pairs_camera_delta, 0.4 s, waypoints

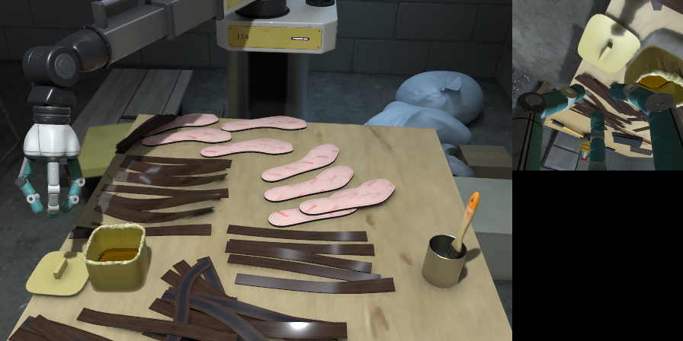R -363 65 885, -5 99 13, 99 6 -9, 34, tips 0 -25 147, 22 12 147, -22 12 147. Camera 704, 0 -82 -57

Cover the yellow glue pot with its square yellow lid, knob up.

position x=+1 y=+12 z=+8 grip=-1 thumb thumb_x=+0 thumb_y=+0 thumb_z=+0 index index_x=+0 index_y=+0 index_z=+0 middle middle_x=+0 middle_y=+0 middle_z=+0
